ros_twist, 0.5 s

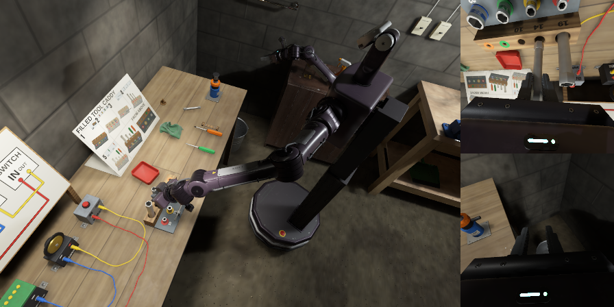R 642 -280 220, 83 3 -56, 3 -100 -1, 30. L 417 778 159, 64 11 -76, -16 99 1, 17. Base. Camera -28 1031 1100, 31 -52 -79, -76 -64 13

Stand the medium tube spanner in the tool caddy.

right_twist: {linear: {x: 0.000, y: 0.000, z: 0.000}, angular: {x: 0.00, y: 0.00, z: 0.00}}
right_gripper: {position: 0.030}
left_twist: {linear: {x: 0.001, y: 0.003, z: -0.020}, angular: {x: 0.00, y: 0.00, z: 0.00}}
left_gripper: {position: 0.000}
cmd_vel: {linear: {x: 0.000, y: 0.000}, angular: {z: 0.000}}
